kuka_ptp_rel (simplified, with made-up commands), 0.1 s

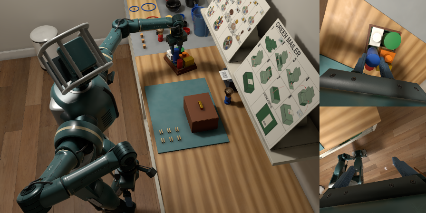R joints 35 113 -11 130 -59 97 -148, 259 -373 1119, 0 0 -100, 0 -100 0, 110. L joints 87 80 -86 73 -97 93 -69, 407 608 968, -5 10 -99, 88 48 0, 37. Torso joints 401. Base. Camera 430 -1031 2242, -6 68 -73, 100 4 -4

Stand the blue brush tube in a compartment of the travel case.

L: PTP_REL {A1 -0.26, A2 -0.08, A3 -0.09, A4 -0.19, A5 0.05, A6 -0.35, A7 -0.07}
L: GRIP(0.0)
